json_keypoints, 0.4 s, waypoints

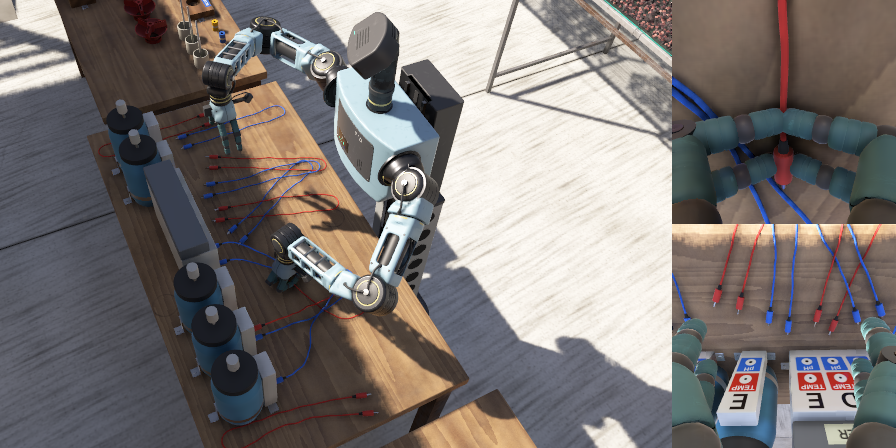R 382 -290 243, 0 0 -100, 0 100 0, 112, tips 19 -66 131, 19 66 131, -19 66 131, -19 -66 131. L 361 110 -8, 0 0 -100, 94 33 0, 0, tips 19 4 107, 19 -6 107, -19 -12 107, -19 11 107. Base. Camera 749 1036 1626, -30 -52 -80, -90 44 5
{"right": {"points": [382.4, -290.7, 362.8, 382.0, -356.3, 242.6, 381.9, -224.6, 242.9], "thumb": [18.6, -65.9, 131.1], "index": [18.6, 65.7, 131.2], "middle": [-18.6, 65.8, 131.2], "ring": [-18.6, -65.8, 131.2]}, "left": {"points": [361.3, 110.1, 112.1, 370.5, 113.6, -7.9, 351.7, 107.0, -7.8], "thumb": [18.6, 4.4, 107.1], "index": [18.6, -5.7, 107.1], "middle": [-18.6, -11.5, 107.0], "ring": [-18.6, 11.2, 106.9]}, "base": [0.0, 0.0, 0.000]}

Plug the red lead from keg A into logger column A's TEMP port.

{"right": {"points": [384.0, -291.2, 362.4, 381.7, -356.4, 242.1, 383.3, -224.7, 242.8], "thumb": [18.6, -65.8, 131.2], "middle": [-18.6, 65.7, 131.2], "ring": [-18.6, -65.7, 131.2]}, "left": {"points": [387.2, 75.5, 162.1, 394.9, 82.0, 42.1, 381.3, 67.4, 42.2], "thumb": [18.6, -7.6, 97.1], "index": [18.6, 12.0, 89.2], "middle": [-18.6, 7.2, 89.9], "ring": [-18.6, -7.2, 89.9]}, "base": [0.2, 0.0, -0.001]}
